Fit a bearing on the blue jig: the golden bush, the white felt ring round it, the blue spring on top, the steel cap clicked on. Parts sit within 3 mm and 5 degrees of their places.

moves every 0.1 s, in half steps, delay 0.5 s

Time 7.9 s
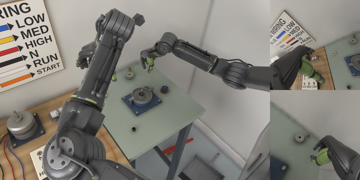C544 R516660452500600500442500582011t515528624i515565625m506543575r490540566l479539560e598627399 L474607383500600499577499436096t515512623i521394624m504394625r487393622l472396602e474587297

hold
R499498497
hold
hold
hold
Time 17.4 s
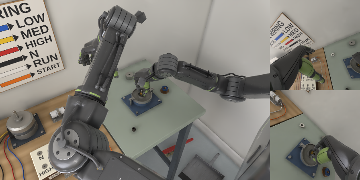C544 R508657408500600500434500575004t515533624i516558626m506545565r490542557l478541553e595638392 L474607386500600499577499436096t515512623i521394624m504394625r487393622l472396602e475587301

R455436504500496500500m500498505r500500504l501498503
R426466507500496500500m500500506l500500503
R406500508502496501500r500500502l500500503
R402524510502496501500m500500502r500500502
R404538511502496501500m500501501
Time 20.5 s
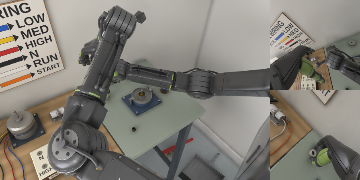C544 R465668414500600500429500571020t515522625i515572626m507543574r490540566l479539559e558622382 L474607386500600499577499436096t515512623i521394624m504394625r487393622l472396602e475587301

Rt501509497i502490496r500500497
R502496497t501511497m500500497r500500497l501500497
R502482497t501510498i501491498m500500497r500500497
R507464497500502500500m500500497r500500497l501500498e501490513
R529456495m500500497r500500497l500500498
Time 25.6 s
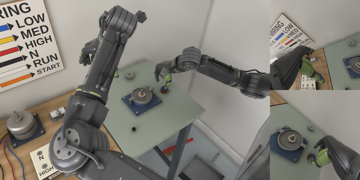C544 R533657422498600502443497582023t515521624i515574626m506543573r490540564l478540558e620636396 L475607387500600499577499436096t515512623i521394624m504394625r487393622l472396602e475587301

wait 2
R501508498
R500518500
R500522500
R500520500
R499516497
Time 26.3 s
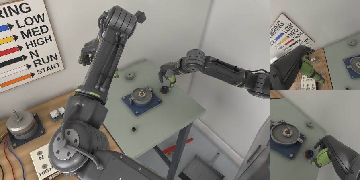C544 R536659424498600502443497582022t515521624i515573626m506543574r490540566l479539560e623636395 L474607387500600499577499436096t515512623i521394624m504394625r487393622l472396602e475587301

R499510497
hold
hold
Rt500505500i500494500
hold
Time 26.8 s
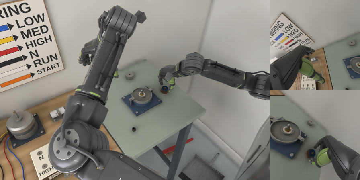C544 R536665424498600502443497582022t515521624i515573626m506543574r490540566l479539560e624637394 L474607387500600499577499436096t515512623i521394624m504394625r487393622l472396602e475587301

Rt500505500i500494500
Rt500504500i500494500
Rt500501499i500497499
Rt500505499i501493498m500501499r500501499l500500499
R501496496t500509498i501491497m500500497r500500497l500500497
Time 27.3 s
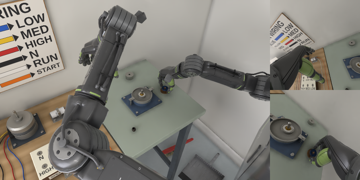C544 R536666424498600502443497582017t515524624i515569626m506543574r490540566l479539560e625637393 L474607387500600499577499436096t515512623i521394624m504394625r487393622l472396602e475587301

R501480496500498500500i501492498l501500497
R498464496500494500500m500500497r500500497
R483452489502492501500t501509498m500500497r500500497l501501497
R465448477500492500500m500500497
R444452465500492500500m500500497r500500497l500500498
R432460458500492500500m500500497r500500497l500500498
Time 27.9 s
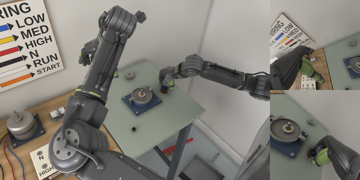C544 R536665424498600502443497582014t515525624i515566625m506543572r490540564l479539558e624637394 L474607387500600499577499436096t515512623i521394624m504394625r487393622l472396602e475587301

R427468455501492498500
R427474455501494498500m500500497r500501498l500501498
R436484458502496501500
R450492467
R468500479m500501498r499501499l500501499
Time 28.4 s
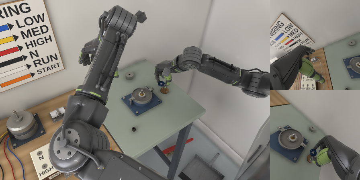C544 R529655420498600502438497578014t515526624i515566625m506543568r490540560l479540554e616636396 L475607387500600499577499436096t515512623i521394624m504394625r487393622l472396602e475587301

R482504488
R494506494
Rm500501500r500501499
hold
hold
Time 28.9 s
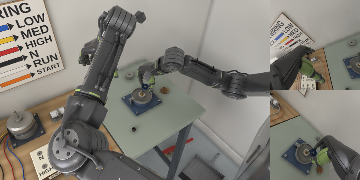C544 R510650409498600503434497575014t515526624i515566625m506544564r490541558l479541552e595636394 L474607386500600499577499436096t515512623i521394624m504394625r487393622l472396602e475587301

hold
R501500498
R503502499
R503504499
R503504499
R501504498
R501504498
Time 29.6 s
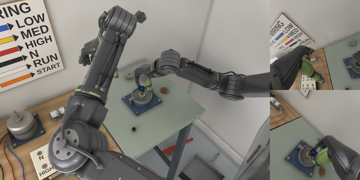C544 R508651408498600503434497575015t515526624i515566625m506545563r490542556l478541551e595637393 L474607386500600499577499436096t515512623i521394624m504394625r487393622l472396602e475587301

hold
R501502498
R499504497
R499506497
R501508498
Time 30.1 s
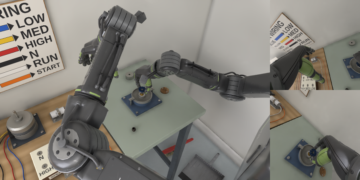C544 R509652409498600503434497575015t515526624i515566625m506545563r490542556l478541551e595637393 L474607386500600499577499436096t515512623i521394624m504394625r487393622l472396602e475587301

R501508498
R501508498
R501506498
R501506498e502498504
R501504498
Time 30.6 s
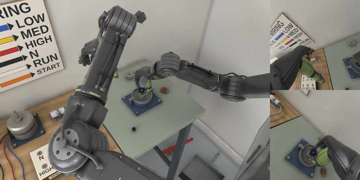C544 R508654409498600503434497575015t515526624i515566625m506545563r490542556l478541551e596638392 L474607386500600499577499436096t515512623i521394624m504394625r487393622l472396602e475587301

R499502497
hold
Rt502509498r500501499
hold
hold
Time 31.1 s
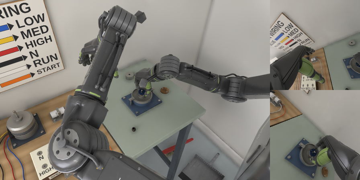C544 R509657409498600503434497575015t515526624i515566625m506545563r490542556l478541551e597638392 L474607386500600499577499436096t515512623i521394624m504394625r487393622l472396602e475587301

R501496498t500504499i500496499
Rt499500500i500499500r500499500
R501494498t499498500i500502500
R501490498t499496500i500504500
R501470498500502500500t500490500i500511500m500499503r500499502l500499501
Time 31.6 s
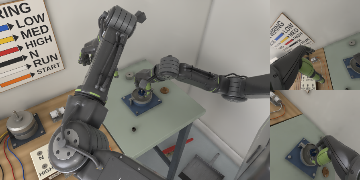C544 R509657409498600503434497575015t516526624i515566625m506545563r490543556l478541551e597638392 L474607386500600499577499436096t515512623i521394624m504394625r487393622l472396602e475587301

R500450500498504499500m500499506r500499504l501497503
R493438514498504499500t500494500l500498505
R485440538498504499500m500500506r500499506l500499503
R476464563498506499500m500500505l500500502
R469494580498506499500m500499505r500500504l501500502
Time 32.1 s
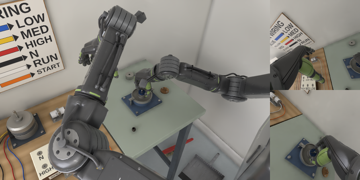C544 R509656409498600503434497575020t515523624i515570625m506545563r490542556l478541551e596637393 L474607387500600499577499436096t515512623i521394624m504394625r487393622l472396602e475587301

R467518586498506499500r500500502
R468530585500506500500r500500502l500500502
R469538580501506498500l500500502
R471544577
R476544563502502501500l500500502
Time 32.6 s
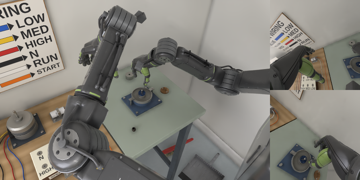C544 R505644419499600501438499578031t515515624i515578625m506544572r490540563l478539556e588630397 L474607386500600499577499436096t515512623i521394624m504394625r487393622l472396602e475587301

R483540548
R490528529
R497518512
R499508502
R501502498
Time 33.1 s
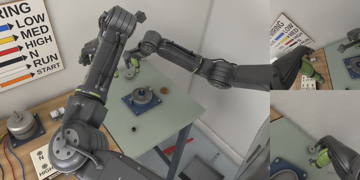C544 R496654441501600499441501581031t515515624i515578625m506543574r490540566l479539559e580625398 L474607387500600499577499436096t515512623i521394624m504394625r487393622l472396602e475587301

hold
hold
hold
R499508497
R501518496
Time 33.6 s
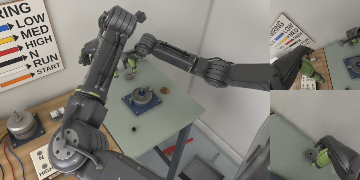C544 R494660447500600500441500581031t515515624i515578625m506543574r490540566l478539560e579624398 L474607387500600499577499436096t515512623i521394624m504394625r487393622l472396602e475587301

R501522496
R502522497
R502516497
R499508497
R499500497
hold
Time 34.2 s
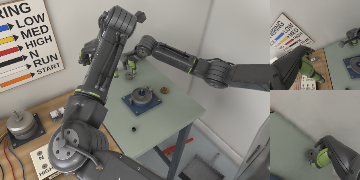C544 R494663447500600500441500581031t515515624i515578625m506543574r490540566l478539560e579625397 L474607387500600499577499436096t515512623i521394624m504394625r487393622l472396602e475587301

Rt500505500i500495500
hold
Rt500505500i500495500
Rt500504500i500495500
Rt500504500i500495500
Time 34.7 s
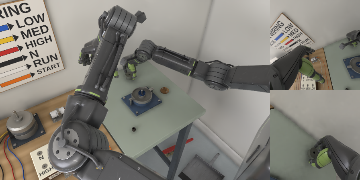C544 R494666447500600500441500581031t515515624i515578625m506543574r490540566l478539560e579626397 L474607387500600499577499436096t515512623i521394624m504394625r487393622l472396602e475587301

Rt500501500i500497500
Rt501508498i501491498m500500498r500500499l501500498
Rt501515497i502485496m500500497r500500497
R499494497t501517496i502484496m500500497l501500497
R499480497500498500500t501518496i502483496m500500497r500500497l501500497
R503462492500496500500m500500497r500500497
R513452470500496500500m500500497r500500497l501500497e518496512
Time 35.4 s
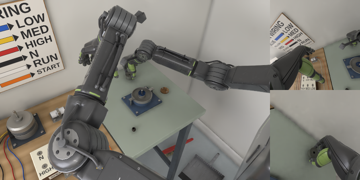C544 R494666447500600500441500581023t515520625i515572626m506543574r490540566l478539560e579626397 L474607387500600499577499436096t515512623i521394624m504394625r487393622l472396602e475587301

R522450445500496500500m500500497r500500497
R529450426500494500500
R530450417500494500500m500500497r499501497l500501498
R531452413500494500500
R532456411498494499500
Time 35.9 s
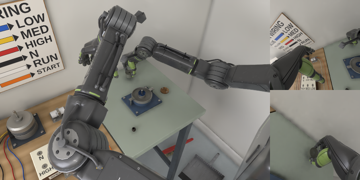C544 R494661446500600500440500580021t515521624i515571625m506543569r491540561l480539556e579625397 L474607387500600499577499436096t515512623i521394624m504394625r487393622l472396602e475587301

R533466409498494499500m500501498r500501499l500501499
R532480411
R527508429
R516532453m500501499r500501499l500501499
R508536477
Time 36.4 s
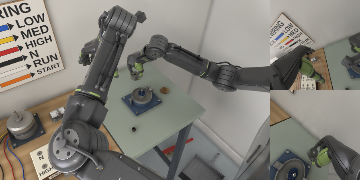C544 R503647423499600501436499576021t515521624i515571625m506543565r490540557l479540552e589630398 L474607386500600499577499436096t515512623i521394624m504394625r487393622l472396602e475587301

R503524492498498499500
R501510498r499502499
R501502498
hold
hold
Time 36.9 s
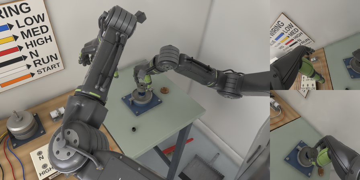C544 R508650408499600500434499575022t515521624i515571625m506545563r490542556l478542551e593636393 L474607386500600499577499436096t515512623i521394624m504394625r487393622l472396602e475587301

hold
R499498497
R501500496
R501502496
R501504496
R501504498
R501502498
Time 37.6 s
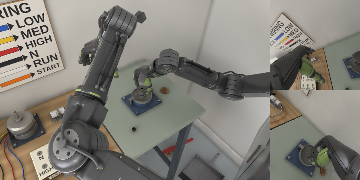C544 R508652408500600500434500575022t515521624i515571625m506545563r490543555l478542551e594636393 L474607386500600499577499436096t515512623i521394624m504394625r487393622l472396602e475587301

R501502498
R499502497
R499504497
R499506497
R501508498
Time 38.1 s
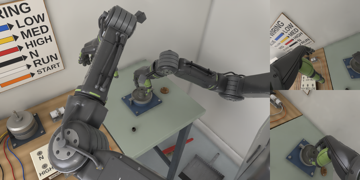C544 R508654408500600500434500575022t515521624i515571625m506545563r490543555l478542551e594637393 L474607386500600499577499436096t515512623i521394624m504394625r487393622l472396602e475587301

R501506498
R502506497
R501506496
R499506497
R499506497
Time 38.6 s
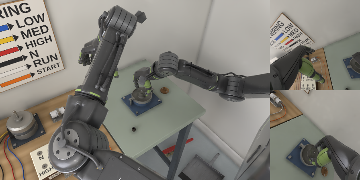C544 R508655408500600500434500575022t515521624i515571625m506545563r490543555l478542551e595637392 L474607386500600499577499436096t515512623i521394624m504394625r487393622l472396602e475587301

hold
hold
hold
R502502497t504529491i504471490m500500501r500499501l500500501
R502504497t506544481i507457479
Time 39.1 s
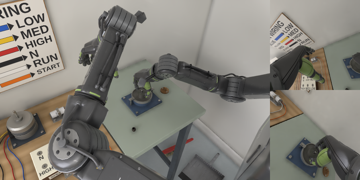C544 R508658408500600500434500575022t515521624i515571625m506545563r490543555l478542551e596638392 L474607387500600499577499436096t515512623i521394624m504394625r487393622l472396602e475587301

R502510497t507548478i509454476r500500501
R503516495t507548477i509453475r500501500
R503522495m500500499l500500499
R503528495t507546478i510451475
R503530495t506545478i509451476r500500499
R502530497
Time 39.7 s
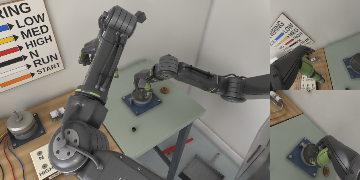C544 R508658408499600500434499575020t515523624i515571625m506545564r490542557l478542552e596638392 L475607386500600499577499436096t515512623i521394624m504394625r487393622l472396602e475587301

R502528497
hold
hold
R500512500t506538484i508455481
R498498503t504531489i506461487m500500499e495492508
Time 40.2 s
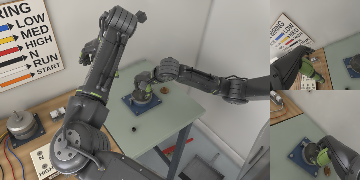C544 R509659407498600501434498575018t514526623i514574625m506545563r490543556l478542551e597639391 L475607386500600499577499436096t515512623i521394624m504394625r487393622l472396602e475587301

R498492503t504524493i505469491
R499490502t503520495i503475494
Rt502519495i501481495
Rt501518496i501484497m500500501
Rt501516496i502486497
Rt501515497i502486497
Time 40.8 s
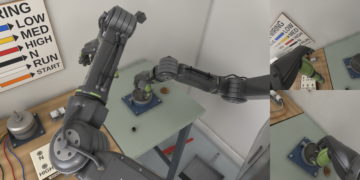C544 R508659408500600500434500575020t514523624i516571625m506545562r490543556l478542551e596638392 L474608387500600499577499436096t515512623i521394624m504394625r487393622l472396602e475587301

Rt501511498i502490498
Rt500504500i500496500
R499496497t500499500i500501500
Rt500497500i500503500
R501492498t500495500i500505500
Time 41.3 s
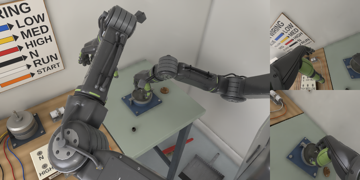C544 R508658408500600500434500575023t514521624i514572626m506545563r490543556l478542551e596638392 L474607387500600499577499436096t515512623i521394624m504394625r487393622l472396602e475587301

R501478498500504500500t500490500i500510500m500499505r500498504l501498504
R501464498501506498500t501492500i500507500m500499506r500499504l501499503
R502444497501506498500t501496500m500500506r500498507l501498506
R507426500500508500500m500500506
R525420509500510500500m500500505r500500503l500500503
R546422518500508500500m500499504r500500502l500500502
R565432526500506500500r500500502
R574446529500506500500
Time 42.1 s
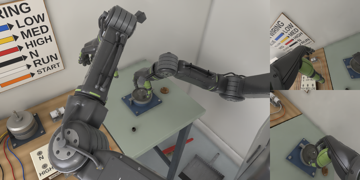C544 R508654408500600500436500576036t514512624i514581626m506544567r490541559l478540553e594637393 L474607386500600499577499436096t515512623i521394624m504394625r487393622l472396602e475587301

R570460529r500500502l501500501
R562472526
R547484519e540488516
R531490511e533482519
R514494504e520486513
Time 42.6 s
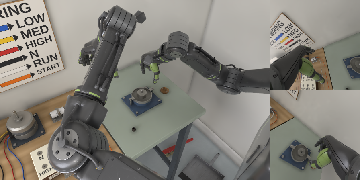C544 R517635412500600500441500581036t515511624i515582626m506543574r490541564l478539558e593631398 L474607386500600499577499436096t515512623i521394624m504394625r487393622l472396602e475587301

hold
hold
hold
hold
hold
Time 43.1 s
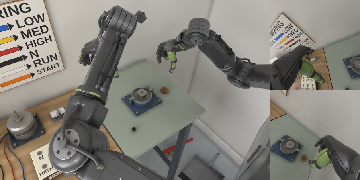C544 R532628419500600500443499582036t515511624i515582626m506543574r490541566l479539559e606628404 L475607387500600499577499436096t515512623i521394624m504394625r487393622l472396602e475587301

hold
hold
hold
hold
hold
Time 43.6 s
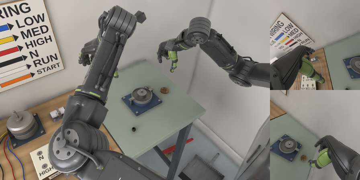C544 R532628419500600500442500582036t515511624i515582626m506543574r490541566l479539559e606627404 L474607387500600499577499436096t515512623i521394624m504394625r487393622l472396602e475587301

hold
hold
hold
hold
hold
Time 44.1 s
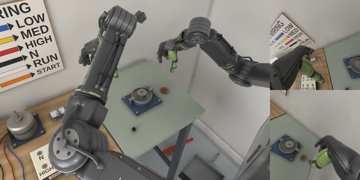C544 R532628419500600500442500582036t515511624i515582626m506543574r490541566l479539559e606627404 L474607387500600499577499436096t515512623i521394624m504394625r487393622l472396602e475587301

done
